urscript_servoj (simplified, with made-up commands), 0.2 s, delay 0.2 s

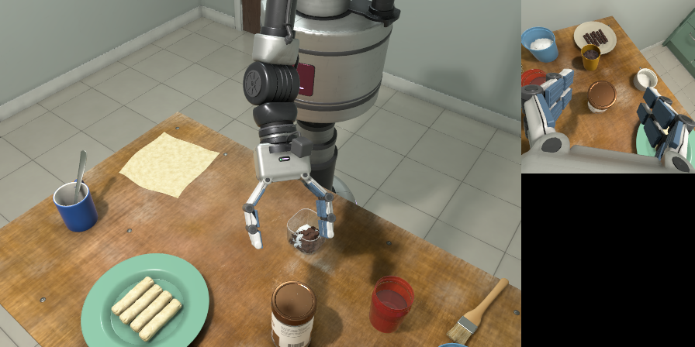R joints -22 53 100 129 24 29, 604 324 256, 48 54 -69, 75 -66 1, 104. Torso joints 196. Camera 1008 580 867, -56 -45 -70, -62 79 -1
servoj([-0.3893, 0.9184, 1.7427, 2.2484, 0.4208, 0.5086])
rq_move(33)
set_torso([0.196])

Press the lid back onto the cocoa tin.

servoj([-0.3829, 0.8864, 1.7707, 2.2203, 0.4181, 0.5310])
